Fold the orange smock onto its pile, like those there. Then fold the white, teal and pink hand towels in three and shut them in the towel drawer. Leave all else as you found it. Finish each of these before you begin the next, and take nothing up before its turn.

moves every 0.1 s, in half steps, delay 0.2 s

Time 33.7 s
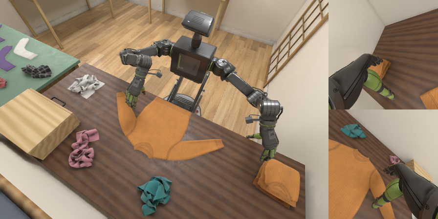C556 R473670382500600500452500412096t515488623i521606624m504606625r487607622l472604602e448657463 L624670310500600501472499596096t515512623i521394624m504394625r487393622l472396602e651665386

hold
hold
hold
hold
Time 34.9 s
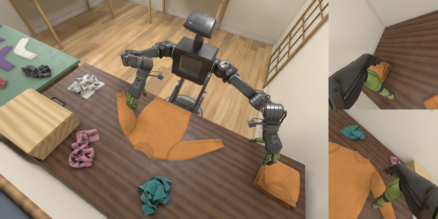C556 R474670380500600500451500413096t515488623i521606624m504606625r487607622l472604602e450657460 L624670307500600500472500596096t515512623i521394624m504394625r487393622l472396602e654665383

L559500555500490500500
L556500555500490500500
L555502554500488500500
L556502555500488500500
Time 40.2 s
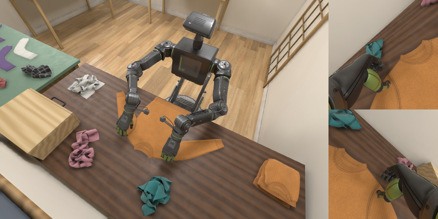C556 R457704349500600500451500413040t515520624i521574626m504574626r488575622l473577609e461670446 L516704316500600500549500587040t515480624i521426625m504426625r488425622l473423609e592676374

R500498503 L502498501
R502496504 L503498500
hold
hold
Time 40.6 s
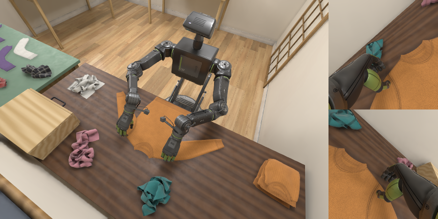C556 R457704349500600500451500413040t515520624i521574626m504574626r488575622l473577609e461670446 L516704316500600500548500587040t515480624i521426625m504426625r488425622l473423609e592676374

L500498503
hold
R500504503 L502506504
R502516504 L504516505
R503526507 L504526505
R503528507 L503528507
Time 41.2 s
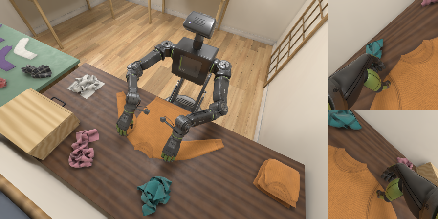C556 R457705349500600500451500413040t515520624i521574626m504574626r488575622l473577609e461670446 L516705316499600500548500587040t515480624i521426625m504426625r488425622l473423609e592676374

R501528506 L504528508498502499500
R503528507 L504526508
R504522505 L503522507
hold
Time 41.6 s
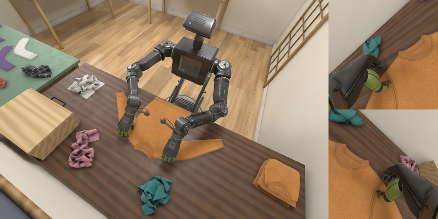C556 R457712350500600500451500413040t515520624i521574626m504574626r488575622l473577609e460674448 L517712317500600500549500587040t515480624i521426625m504426625r488425622l473423609e595681374

hold
hold
hold
L502498501
R500496503
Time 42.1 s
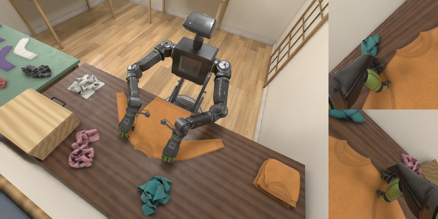C556 R457714350500600500451500413040t515520624i521574626m504574626r488575622l473577609e460675448 L517714317500600500549500587040t515480624i521426625m504426625r488425622l473423609e595682374

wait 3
R502500501
R502502501 L500502503
R502504501 L500504503
R500504503 L502504501
R500504503 L502504501
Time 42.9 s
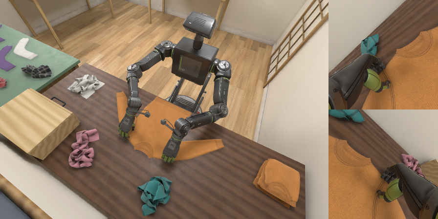C556 R457715350500600500451500413040t515520624i521574626m504574626r488575622l473577609e460675448 L517715317500600500549500587040t515480624i521426625m504426625r488425622l473423609e595683375

R500504503 L502506501
R502506501 L500504503
R500506503 L500504503
R500506503m500501500 L499504502
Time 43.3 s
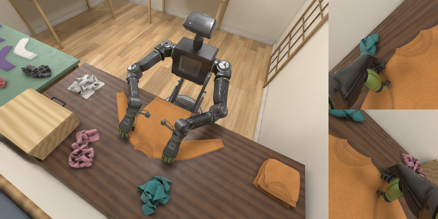C556 R457715350500600500451500413040t515520624i521574626m504574625r488575622l473577609e460675448 L517716317500600500549500587040t515480624i521426625m504426625r488425622l473423609e595683375

L500506500
Rt501499501 L502506501
R500508503 L502508501
hold
hold
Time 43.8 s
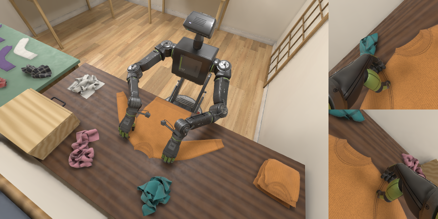C556 R457715350500600499451499413039t515520624i521575626m504574625r488575622l473577609e460676448 L517717317500600499549501587040t515481624i521426625m504426625r488425622l473423609e595684375

R502508501t500504500i500494500m500495500r500495500l500496500 Lt500496500i500504500m500505500r500505500l500504500
Rt500505500 L502506501
Ri500494500m500495500r500495500l500496500 Li500505500m500505500r500505500l500504500
R499506502t501505500i500494500m500495500r500494500l500495500 Lt500496500i500505500m500505500r500505500l500504500
Rt501506500i500494500m500495500r500495500 Lt500496500i500505500m500505500r500505500l500505500
Ri500494500m500495500r500494500l500495500 Li500505500m500505500r500505500l500505500
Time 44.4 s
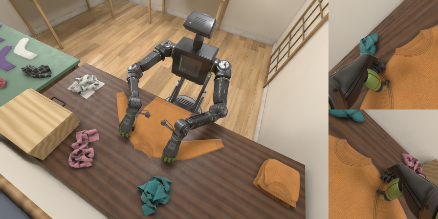C556 R458715350500600500451500413033t514522625i521569626m504570625r488571622l472573609e460676448 L517717317500600500549500587034t515479624i521429625m504430625r488430622l473427609e595684375

Rt500506500i500494500m500495500r500494500l500495500 Lt500495500i500505500m500505500r500505500l500505500
Rt500507500i500494500m500495500r500494500l500495500 Li500505500m500505500r500505500l500505500
Ri500493500m500495500r500494500l500495500 L502508501t501495500i500505500m500505500r500505500l500505500
Rt500508499i500493499m500495500r500494500l500494500 Lt501494500i500505500m500505500r500505500l500506500
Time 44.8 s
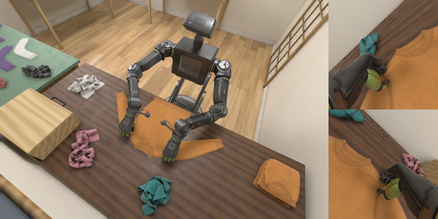C556 R458715350500600500451500413024t515525625i521563626m504564625r488564622l472568609e460675448 L517717317500600500549500587027t514477624i521435625m504436625r488436622l472432609e595684375

Rt500508499i500493499m500495500r500494500l500494500 Lt501494500i500505500m500505500r500505500l500506500
Rt500508499i500493499m500495500r500494500l500494500 Lt501493500i500506500m500505500r500506500l500506500
Rt501507500i500495500m500495500r500494500l500494500 Lt501493500i500506500m500505500r500506500l500506500
Rt501507500i500495500m500495500r500494500l500494500 L502506501t500493500i500506500m500505500r500506500l500506500
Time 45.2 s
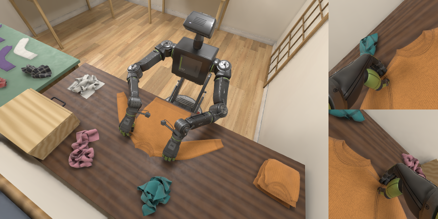C556 R458715350500600500451500413011t514530625i521555625m504558625r488556622l472561610e460675448 L517717317500600500549501587018t514474625i521440626m504442625r488442622l472439609e595684375

Rt501502500i500495499m500495500r500494499l500494500 Lt500492500i500506500m500505500r500506500l500506500
Ri500495499m500494500l501494500 Lt500491499i500507499m500506500r500506500l500506500
Rm500494500 Lt501496499i500507498m500506500
R500506503t501514496i499495498m500498498r500499500 L503508500t501486496i499508497m500503498
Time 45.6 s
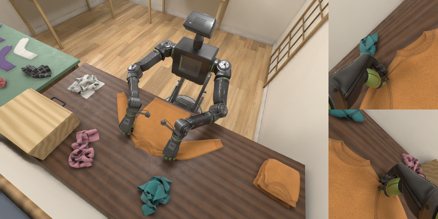C556 R458715350500600500451500413003t515533626i521550626m504553626r487549622l472553610e460675448 L517717318500600500549500587008t514469625i521446626m504448626r488449622l472446610e595684375

Rt503531488i498487494m501494495 Lt503470489i498515494m500507496
Rt506545477i497480489m501491493 Lt506457478i497522489m501510493
Rt507547474i497478488m501489494 Lt507456475i498524487m501512493
Lt508456475i500525487
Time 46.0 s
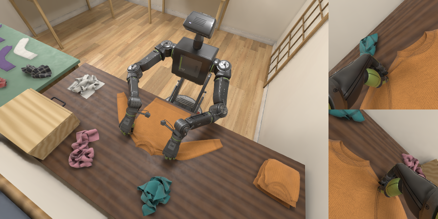C556 R458715350500600500451500413000t515534625i522548625m504549625r487547621l473549610e460675448 L516717317500600500549501587000t513464625i518450625m503451625r488453622l472451610e595684375

R500506500
L502506501
hold
hold
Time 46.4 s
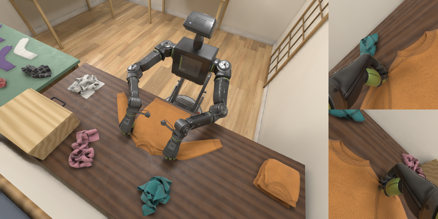C556 R458715350500600500451500413000t515536625i521550625m504549625r487547621l473549610e460675448 L517717317500600499549501587000t516463625i522449626m506451625r488453622l472451610e595684375

hold
hold
hold
R499508502 L502508501
hold
R499506502
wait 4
R499494502 L502494501
R499482502 L502482501501498498500
R500472500 L500472500
R502466501500500500500 L502464501
R502462501 L502460501
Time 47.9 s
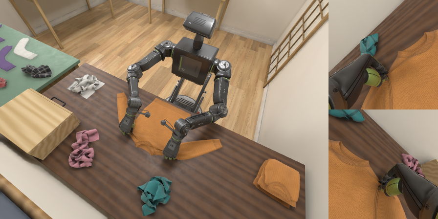C556 R457714350500600500451500413000t515537625i521550626m504549625r487547621l473549610e460675448 L517716317500600500549500587000t516462624i522449626m506450626r488453622l472451610e595683375

R500460500 L500458500
R498454499496498502500 L500454500496504502500
R498448499491494506500 L498448499491508506500
R500442497488490506500 L500442497489510509500
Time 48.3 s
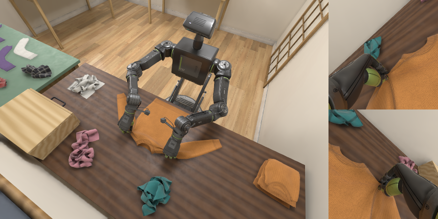C556 R457706350500600500451500413000t515537625i521550626m504549625r487547621l473549610e460670447 L517707317500600500549500587000t516462624i522449626m506450626r488453622l472451610e594678374

R500438497487490505500 L500438497489510509500
R498438496487490505500 L500438497487508508500
R498438496487490505500 L497438498487508508500
R498438496488492506500 L498440496490510507500
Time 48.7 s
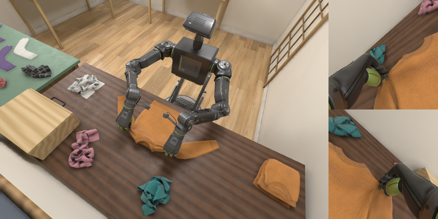C556 R457694348496599491457490410000t515537625i521550626m504549625r487547621l473549610e458666449 L516695315494599492554510583000t516462624i522449626m506450626r488453622l472451610e596675373

R498438496488492506500 L498436496490510507500
R498438496487490505500 L499438494489508509500e505476496
R497444498487490505500 L500442497489508509500e508476496
R498464499 L500464500492506504500
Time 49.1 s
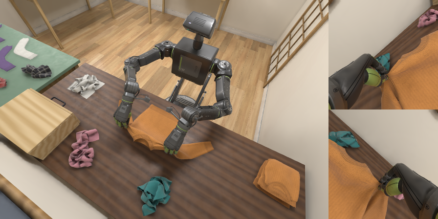C556 R456682347493598482463481409000t515537625i521551626m504549625r487547621l473549610e457662450 L515683314489598485559519579000t516462624i522449626m506450626r488453622l472451610e597672372

R502486501 L499486502
hold
hold
hold
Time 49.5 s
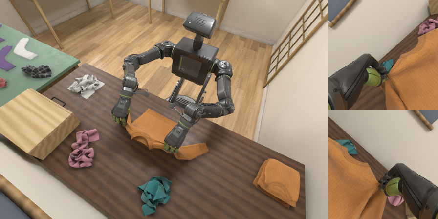C556 R456674346492597476468475409000t515537625i521551626m504549625r487547621l473549610e456660451 L514675313484597480561525575000t516462624i522449626m506450626r488453622l472451610e598668372

hold
L502498504
hold
L503498502
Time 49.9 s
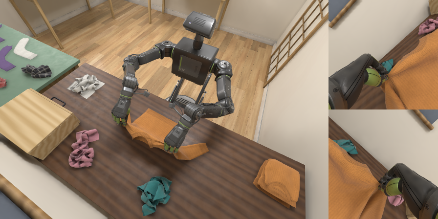C556 R456675346492597476468475409000t515537625i521551626m504549625r487547621l473549610e456660451 L514675313484597480561525575000t516462624i522449626m506450626r488453622l472451610e598668372

hold
hold
hold
hold
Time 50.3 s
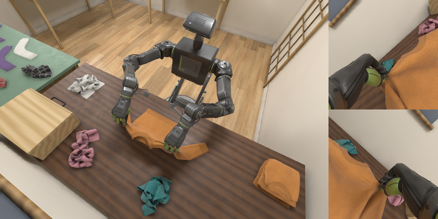C556 R456675346492597476468475409000t515537625i521551626m504549625r487547621l473549610e456660451 L514676313484597480561525575000t516462624i522449626m506450626r488453622l472451610e598669372

hold
hold
hold
hold
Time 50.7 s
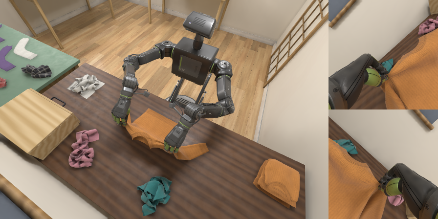C556 R456675346492597476468475409000t515537625i521551626m504549625r487547621l473549610e456660451 L514676313484597480561525575000t516462624i522449626m506450626r488453622l472451610e598669372

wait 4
R496470495493498503500 L498470496495502504500
R494442488487498505500 L494442488489502509500
R492428487484498506500 L492430487487502511500
R492430487484498506500 L492430487487502511500
R492432487484498506500 L493430485487502511500
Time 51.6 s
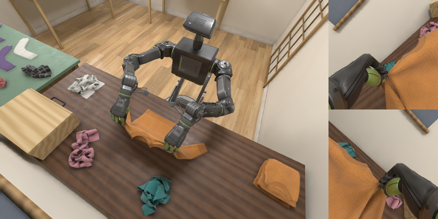C556 R455667344490595470469469410000t515537625i521551626m504549625r487547621l473549610e457656451 L513668311480595476560531573000t516462624i522449626m506450626r488453622l472451610e597665372

R492432484484498506500 L493432485486502512500
R492430484484498506500 L492432487486502512500
R494432488484498506500 L493432485487502511500
R494432488484498506500 L493432485487502511500
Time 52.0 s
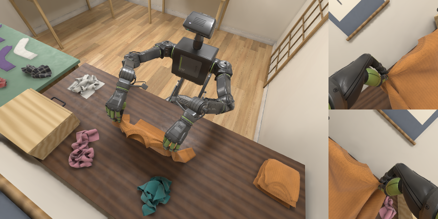C556 R452652340487590460472457414000t515537625i522551626m504549625r487547621l473549610e459651449 L511654307472590467559543569000t516462624i522449626m506450626r488453622l472451610e595659373

R492434487484498506500e519484484 L494434488487502511500
R494434488484498506500 L494434488487502511500
R493438490484500506500 L495436489487500511500
R494438491485500504500 L494438491487500511500
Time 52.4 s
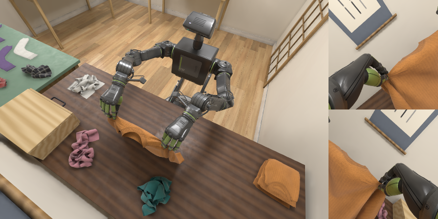C556 R451638336484585449475447419000t515537625i522551626m504549625r487547621l473549610e462647447 L509639304465585460556553564000t516462624i522449626m506450626r488453622l472451610e591653374

R495438494485500504500 L496438492487500511500
R496438492485500504500 L496438492487500511500
R494438491484500506500 L496438492487500511500
R494438491484500506500 L496438492487498511500
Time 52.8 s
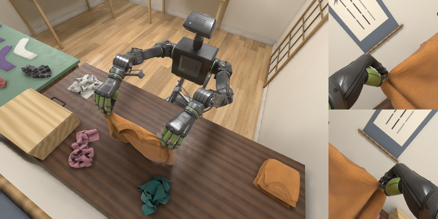C556 R449627334482579441477439425000t516538625i522551626m504549625r487547621l473549610e465643446 L508628301459579454552561559000t516462624i522449626m506450626r488453622l472451610e589648376

R495444494487500505500 L496444495490498510500
R498464499 L500464497494500505500
R502486501496502502500
L502498501499500502500
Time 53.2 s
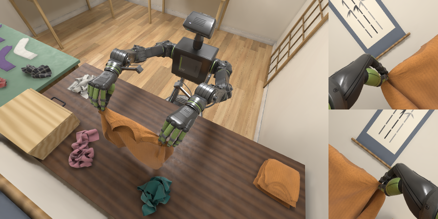C556 R447614331480571433479430432000t516538625i522551626m504549625r487547621l473549610e471637444 L506615298454572448547570554000t516462624i522449626m506450626r488453622l472451610e585641379

R500500503500500500500
hold
hold
hold
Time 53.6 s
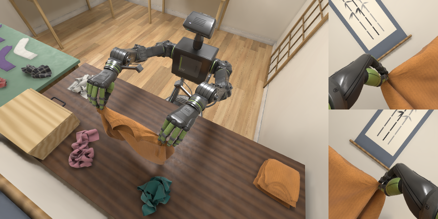C556 R447613331479570432479429433000t516538625i522551626m504549625r487547621l473549610e472636444 L506613298453571447546571553000t516462624i522449626m506450626r488453622l472451610e585640380

hold
hold
hold
hold
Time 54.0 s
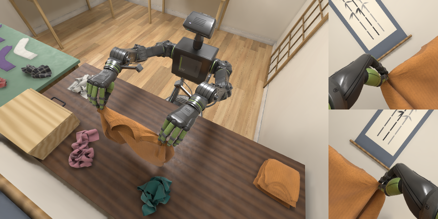C556 R447612331479570432479429433000t516538625i522551626m504549625r487547621l473549610e472636444 L506613298453570447546571553000t516462624i522449626m506450626r488453622l472451610e585640379

hold
hold
hold
hold
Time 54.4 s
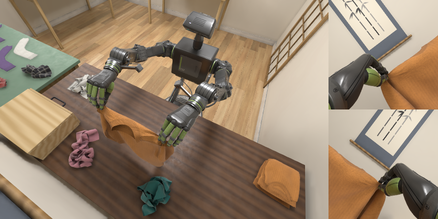C556 R447612331479570432479429433000t516538625i522551626m504549625r487547621l473549610e472636444 L506613298453571447546571553000t516462624i522449626m506450626r488453622l472451610e585640379

hold
hold
hold
hold
